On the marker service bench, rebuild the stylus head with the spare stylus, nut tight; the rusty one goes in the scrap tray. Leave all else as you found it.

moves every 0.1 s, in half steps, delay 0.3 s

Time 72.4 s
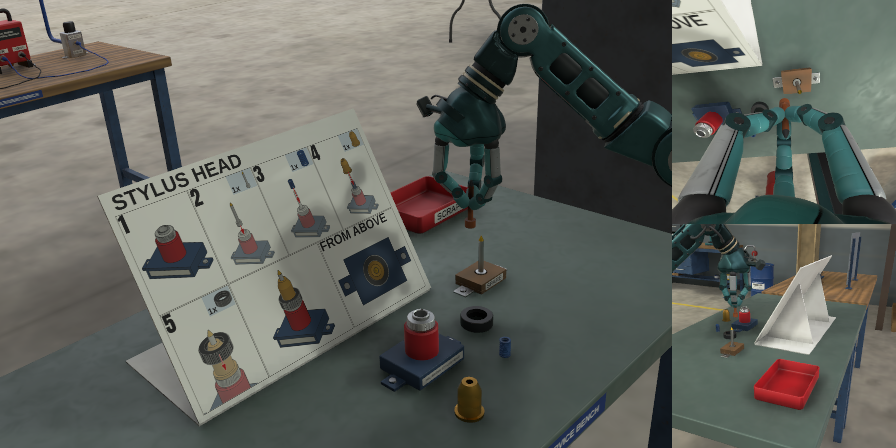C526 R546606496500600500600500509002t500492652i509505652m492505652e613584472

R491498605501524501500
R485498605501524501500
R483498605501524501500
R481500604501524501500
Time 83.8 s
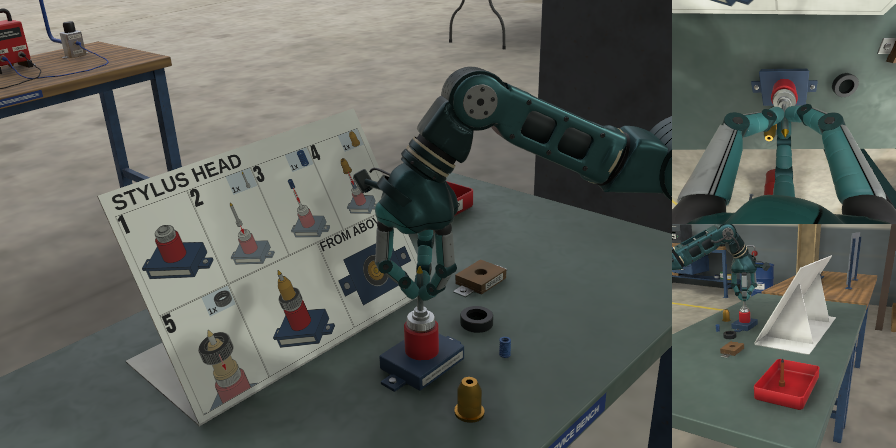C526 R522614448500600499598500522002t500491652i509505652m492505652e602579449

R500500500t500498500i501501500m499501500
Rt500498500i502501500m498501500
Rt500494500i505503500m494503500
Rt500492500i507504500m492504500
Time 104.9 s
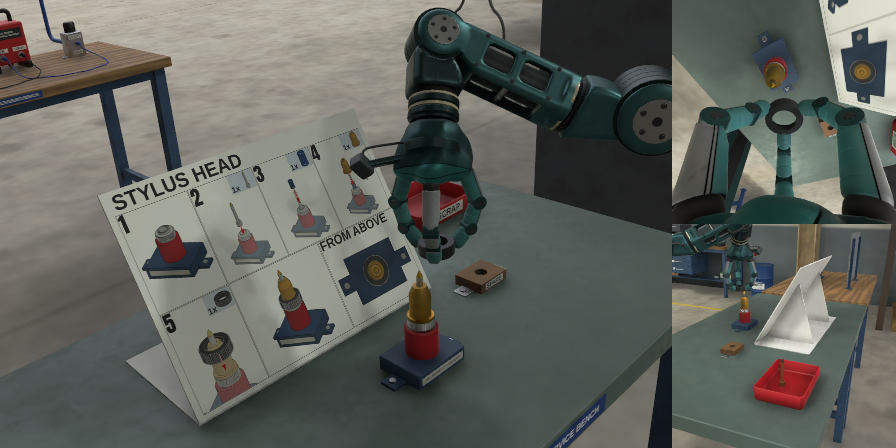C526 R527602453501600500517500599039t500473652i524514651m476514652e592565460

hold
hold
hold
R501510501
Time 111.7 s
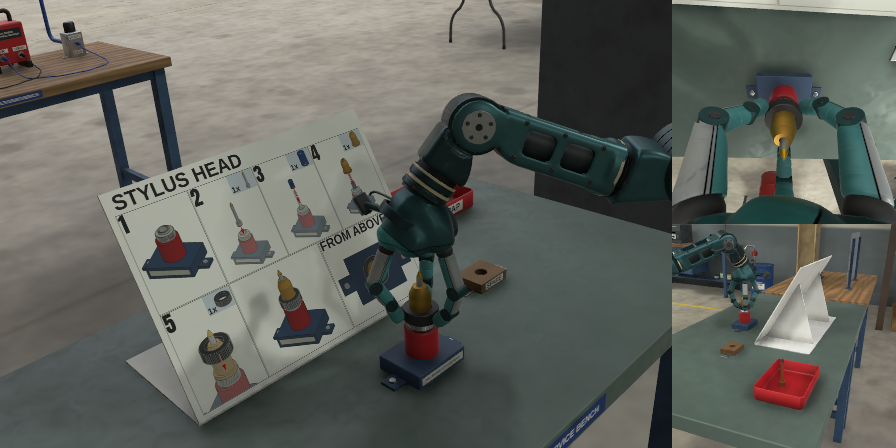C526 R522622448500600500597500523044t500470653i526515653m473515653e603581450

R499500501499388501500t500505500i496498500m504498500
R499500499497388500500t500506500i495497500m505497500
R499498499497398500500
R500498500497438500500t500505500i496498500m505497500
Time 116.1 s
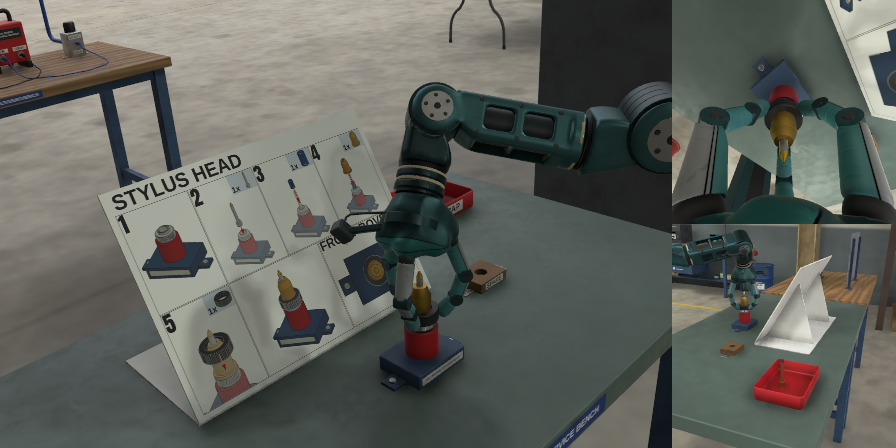C526 R522622448501600500551500586039t500472652i523514651m476514652e596572455

R499498499500542503500t500498500i502501500m499501500
Rt500498500m499501499
Rt500497501i502501500m498501500
Rt500494500i505503500m495503500
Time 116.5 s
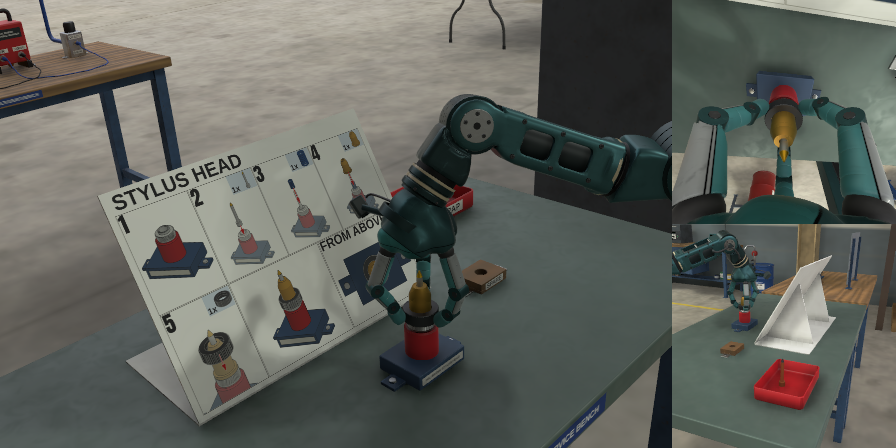C526 R522622448500600500596500527042t500471652i525514652m474515653e603581450

Rt500495500
R503500500t500496500
R503500500
R503502500
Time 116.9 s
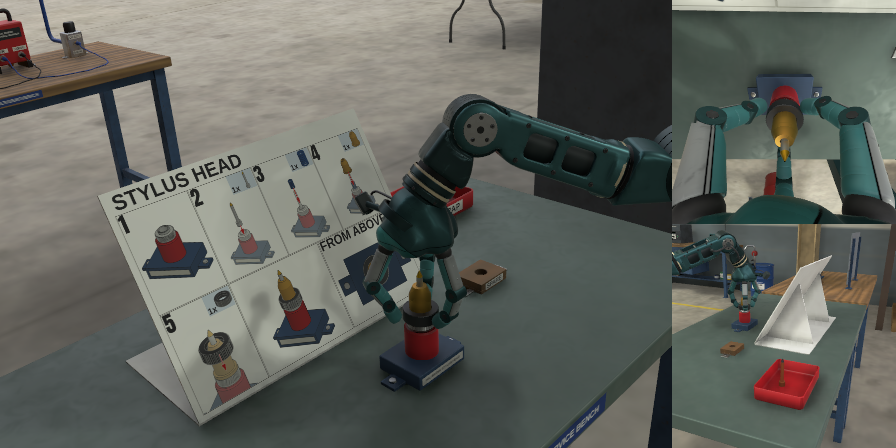C526 R522622448499600500598501522048t500467652i528516652m472516652e604581449

hold
hold
hold
R500500500500454497500
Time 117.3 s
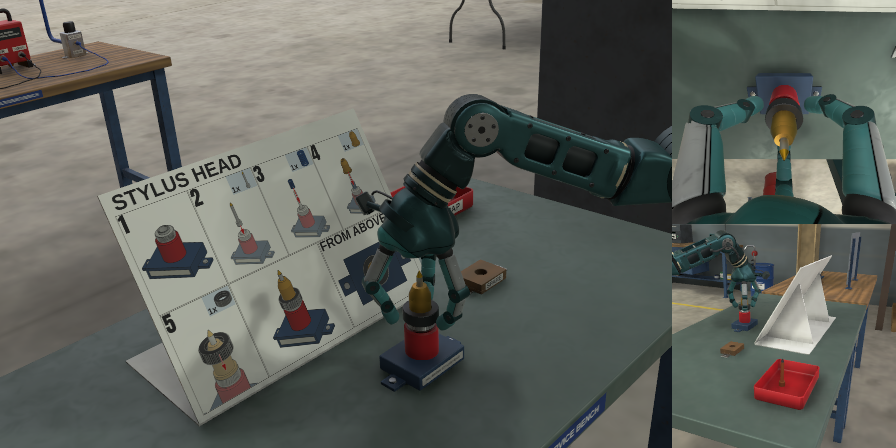C526 R522622448499600500598501522056t500464652i531518652m468518652e604581449

R500500500500408497500
R499498501500390500500
R499498501499388501500t500502500i499499500m502499500
R499498501497386500500t500508500i494496500m507496500
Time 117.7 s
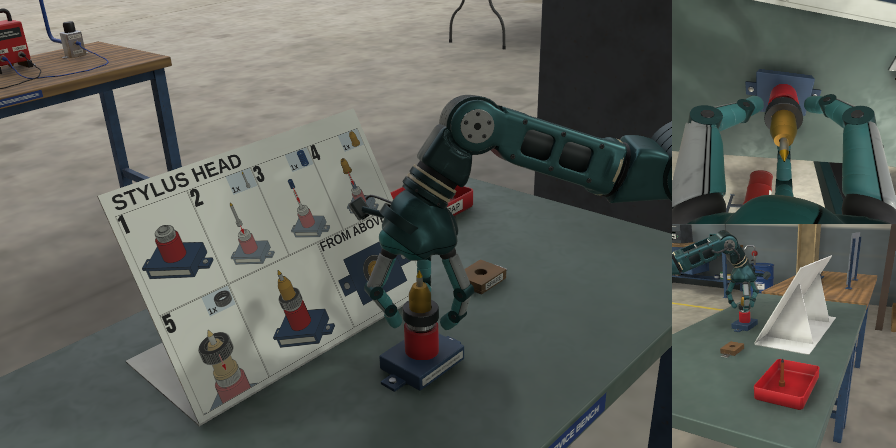C526 R523622448501600500590499543056t500464652i531518652m468518652e603580450

R500498500497394500500t500502500i497498500m503498500
R500498497497434500500t500511497i486492496m514492495
R499498499500484500500t500503500i498499500m502499500
R500500500500540500500t500503501i502501501m499501501
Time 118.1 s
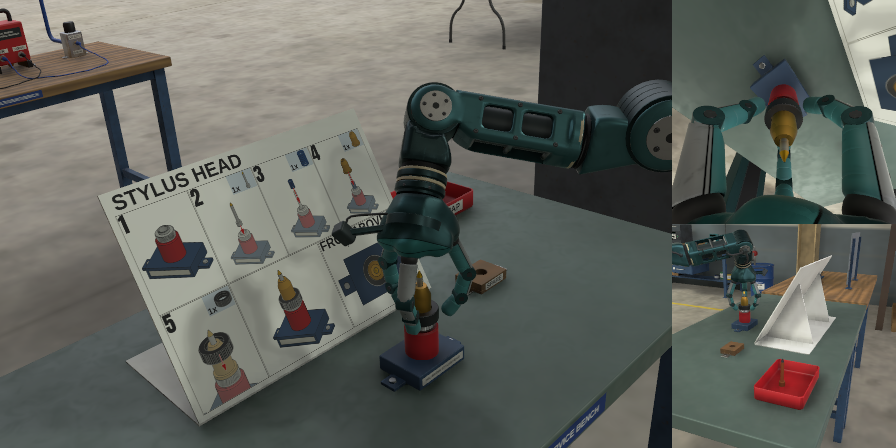C526 R523622448500600500520500598047t500469652i528516652m472516652e592566456

R501500501500580500500t500505498i491495497m509495497
R501500501500602500500t500516493i478487489m523487488
R500500500500610500500t500522489i470483483m529483483
R500498500500612500500t500517492i477487488m522487488
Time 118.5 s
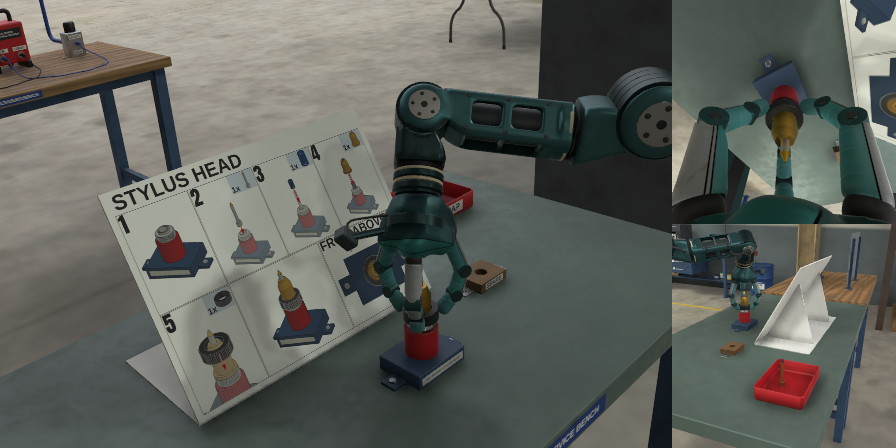C526 R522622448500600500539500592042t500471652i526515652m475515652e594570456

R500498500501610501500t500504498i492495497m507496497
R500498500500576503500t500493501i505503501m494503501
R500498500500528503500t500491501i508505501m491505501
R500498500500468500500t500491501i509505501m491505501
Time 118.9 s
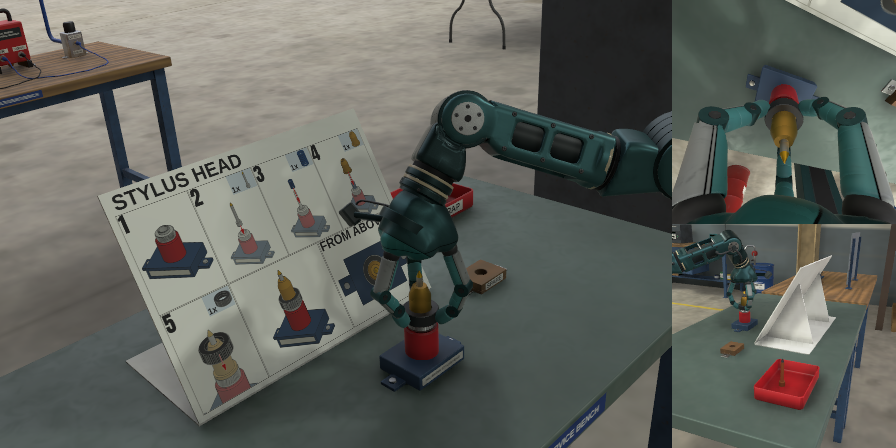C526 R522623448501600500590499544038t500472651i524514651m477514651e601579452

R501502499501418499500t500495501i506503501
R500502500501392499500t500499501i502501501m498501501
R499500501500388500500t500501500i499499500m501500500
R499498501497388500500t500507500i493496500m506496500
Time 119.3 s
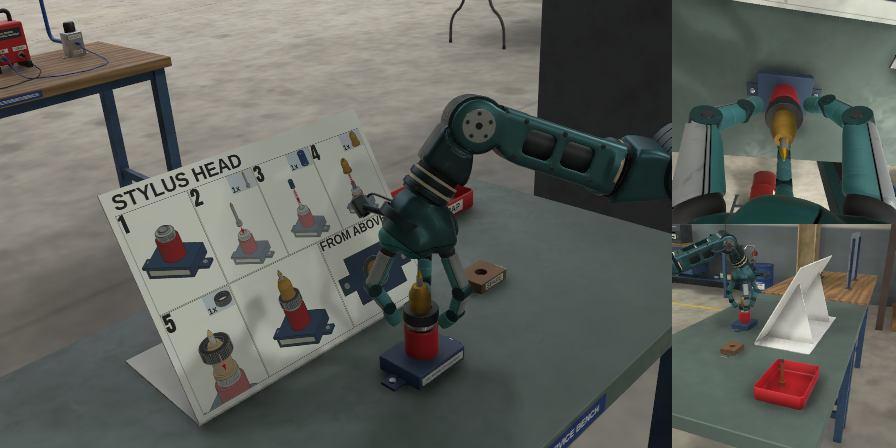C526 R522622448500600500592500540057t500463652i532518652m468518652e603581450

R500498500499390499500t500506500i491495500m509495500
R501498499499424499500t500505500i495497500m505497500
R501498499497472500500t500505500i495497500m504498500
R501500501500528500500t500503499i497498499m502499499
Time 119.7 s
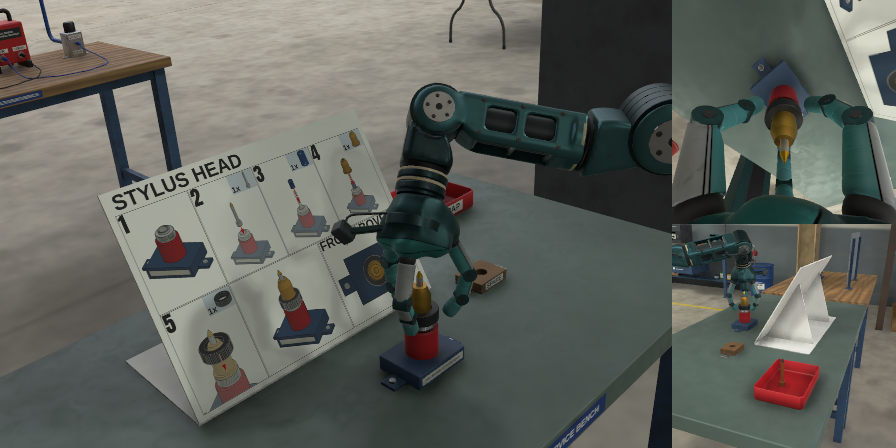C526 R522622448500600501533499594052t500466653i530517653m470517652e595571455

R501500501500574500500t500509497i487493495m511493496
R501500499500600500500t500515494i480488490m520489491
R501500499500610500500t500516493i479488489m520488490
R501500499500612500500t500507497i490494496m509495496
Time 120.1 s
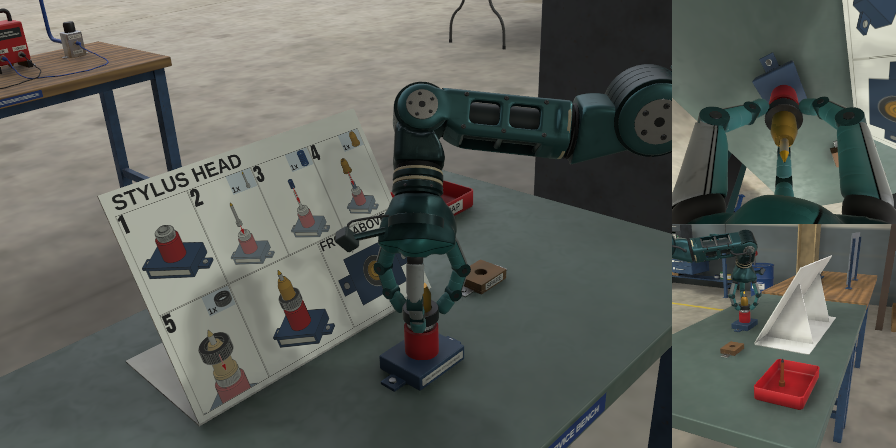C526 R522622448500600501527499596042t500471652i525515653m474515652e591565456

R501498499501612501500t500499500i501501500m499501500
R501498499501584501500t500498501i502501501m498501501
R499498499500540503500t500498500i502501500m497502500
R500500500501482501500t500498500i502501500
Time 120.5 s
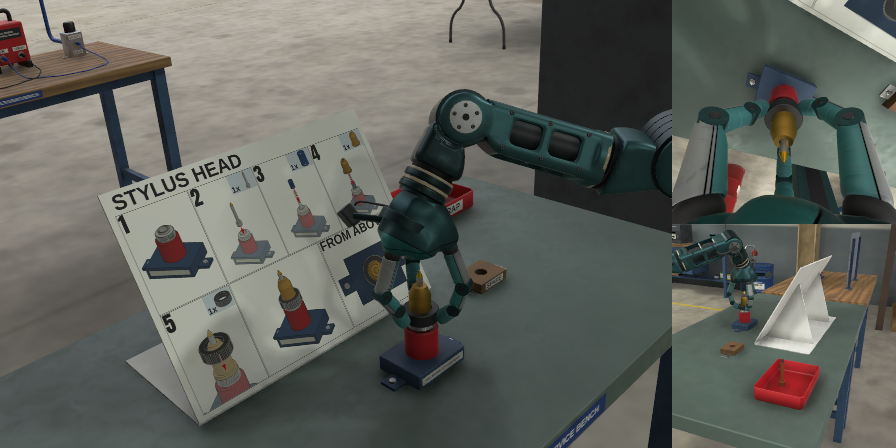C526 R522622448501600500588499548040t500471652i524514652m476514652e601578452

R501502501501426499500t500496500i503502500m497502500
R499500501500396500500t500495500i506503500m495503500
R499498501499388501500t500499500i501501500m499501501
R499498501500388500500t500505501i495497500m503498501
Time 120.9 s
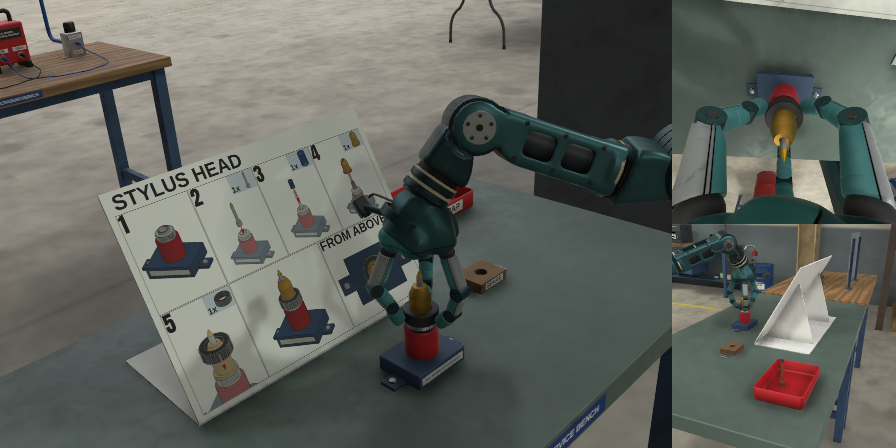C526 R523622448500600500593500536046t500468652i527516652m473516652e603581450

R499498501500388500500t500504500i495497500m504498500
R499498499497416500500t500505500i495497500m505497500
R500498500497462500500t500504499i496498499m505497499
R500500500500518500500t500513496i485491494m515491494
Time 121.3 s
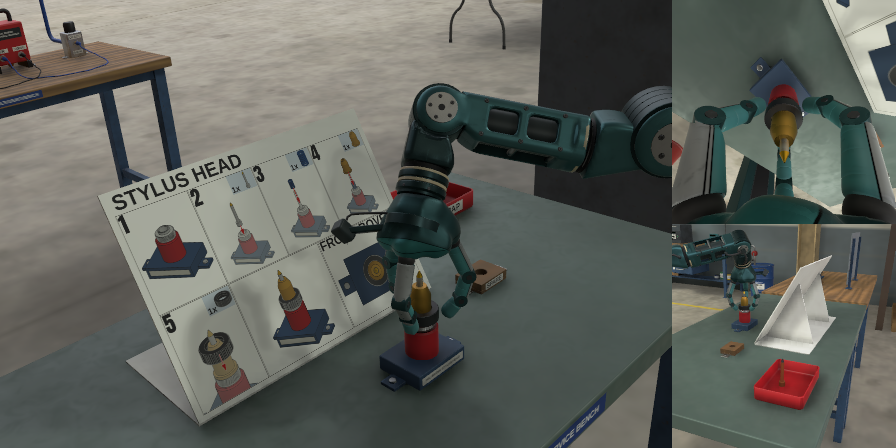C526 R522622448500600501537499593047t500468653i528516653m472516653e596572455

R500500500500566500500t500520492i475486487m525486487
R501500501500596500500t500519492
R503500500500608500500t500516493i479488489m521488489
R503500500500612500500t500509497i488493495m512493495
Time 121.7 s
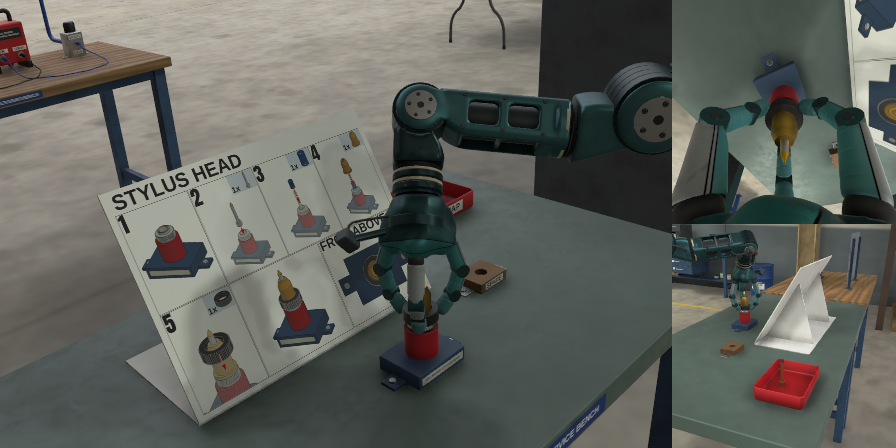C526 R522622448500600500523500597039t500472652i524514652m475514652e591565457

R503498500500614500500t500501500i499499500m501499500
R501498499501592501500t500499500i501500500m499501500
R501500499501548501500t500499500i501501500m499501500
R501500499501494501500t500498500i502501500m498501500
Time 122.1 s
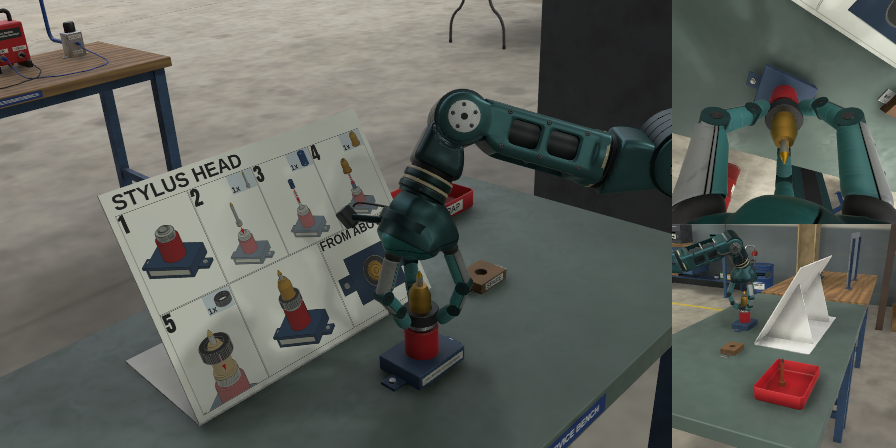C526 R522623448501600499586500551039t500472652i524514652m476514652e601578453

R500500500501438499500t500498500i502501500m498501500
R500500503501400499500t500493500i506503500m494503500
R499500501500388500500t500493500
R499500501499388501500t500505500i495497500m504498500
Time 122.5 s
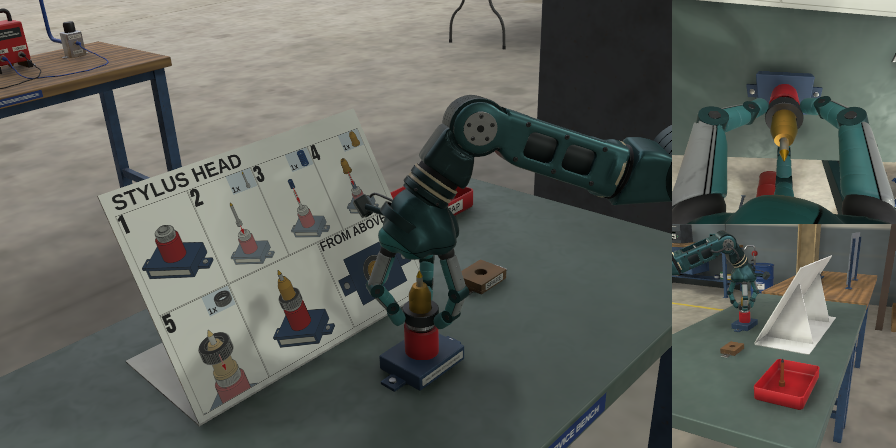C526 R523622447500600500594500533045t500469653i527516653m474515652e604581450

R499498501499388501500t500505500i495497500m504498500
R500498500497408500500t500506500
R500498500499452499500t500504499i495497499m504497499
R500498500500506500500t500515495i482490492m517490493
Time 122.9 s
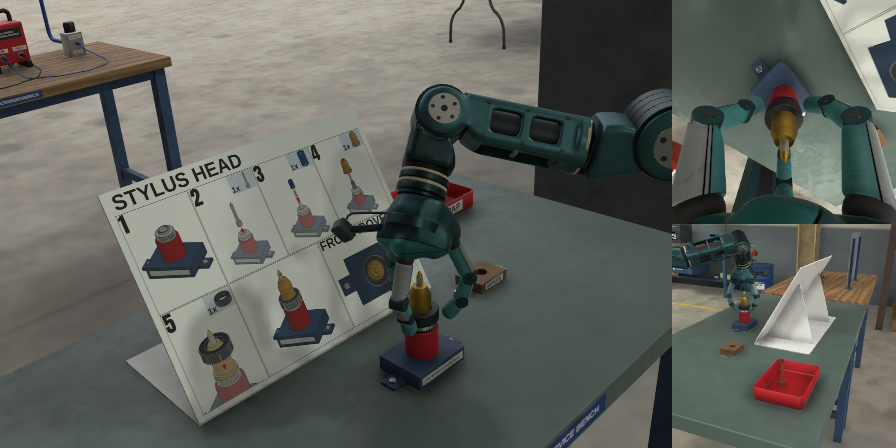C526 R523623448500600501540499592049t500467653i529516653m472516653e596573455

R500500500500558500500t500523490i471483484m528484485
R500500500500592500500t500522490m528484484
R503498500500606500500t500519492i476486487m524486487
R503498500500612500500t500512495i484491493m516491493
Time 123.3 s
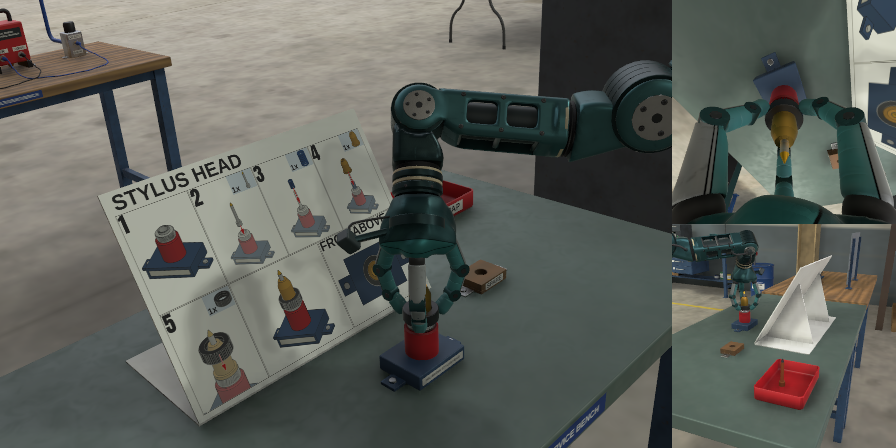C526 R522623448500600500520500598040t500472652i524514652m475514652e591564457

R501498499500612500500t500503499i496498499m504498499
R501498499501598501500t500499500i501500500m499500500
R501498499501558501500t500499500i501501500m499501500
R500498500501506501500t500499500i501501500m498501500
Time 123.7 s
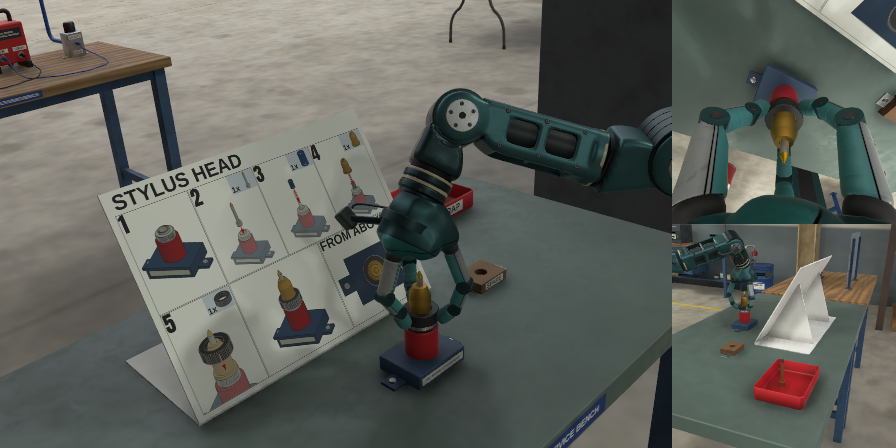C526 R522623448501600499584500554039t500472652i524514652m476514652e600577453

R500500500501446499500t500498500i501501500m498501500
R501502501501406499500t500494500i505503500m495503500
R500500500500390500500t500493500i506504500m495503500
R499500501499388501500t500504500i500500499m504498500
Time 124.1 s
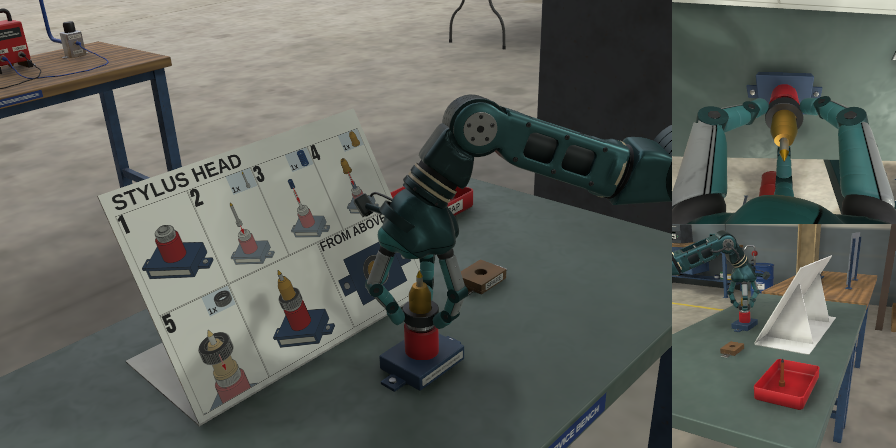C526 R522622448500600500595500530044t500470652i527515653m474515652e604581450

R499498501499388501500t500505500i499500500m504498500
R500498500499400499500t500505500i499500500
R499498499499442499500t500502500i499500500
R500500500499494501500t500510497i488493496m512493496
